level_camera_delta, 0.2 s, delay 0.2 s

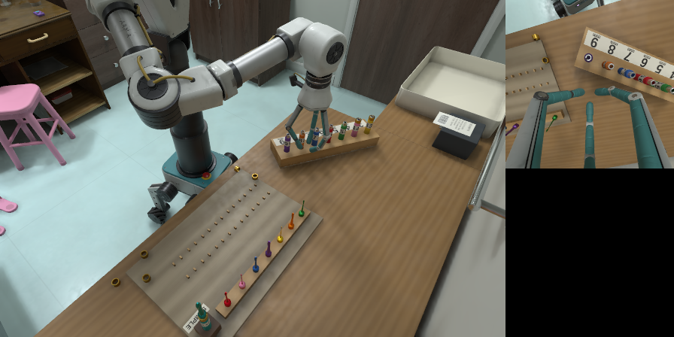R 149 599 637, 0 100 0, 99 0 12, 24, tips 0 -19 200, 16 9 199, -16 9 199. Base. Camera 724, -1 74 67, 100 1 0

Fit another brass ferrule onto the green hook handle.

R405512433500494501501i500500500m500500500 B500500500
